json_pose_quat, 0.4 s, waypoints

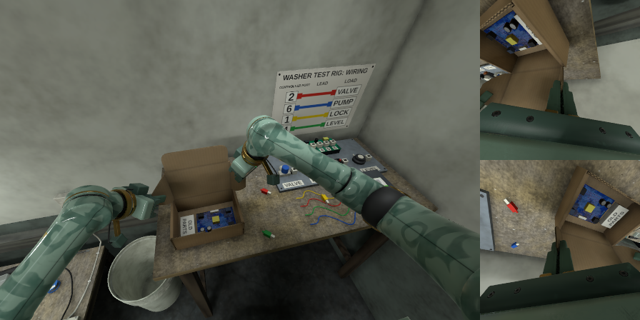R 531 -114 165, 29 22 -93, -60 80 1, 2. L 525 132 141, 57 -41 -71, 59 81 1, 2. Base. Head -13 42. Camera 129 -19 615, 72 -17 -67, -23 -97 0
{"right": {"position": [0.531, -0.114, 0.165], "rotation": [0.174, -0.307, 0.934, 0.061], "gripper": 0.002}, "left": {"position": [0.525, 0.132, 0.141], "rotation": [0.363, 0.290, 0.878, -0.116], "gripper": 0.002}, "base": [0.000, 0.000, 0.000], "head": [-0.232, 0.739]}

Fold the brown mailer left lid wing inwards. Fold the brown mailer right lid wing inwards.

{"right": {"position": [0.521, -0.103, 0.163], "rotation": [0.191, -0.161, 0.968, 0.033], "gripper": 0.000}, "left": {"position": [0.515, 0.117, 0.137], "rotation": [0.393, 0.159, 0.904, -0.056], "gripper": 0.000}, "head": [-0.230, 0.740]}
